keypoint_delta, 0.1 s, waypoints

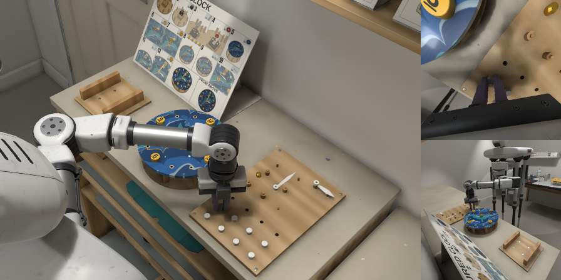R 41 1007 758, -1 100 0, 100 1 9, 14. Base. Camera 1020, 1 72 70, 100 -2 0

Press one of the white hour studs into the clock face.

R499500500512500501491499499 B500500500
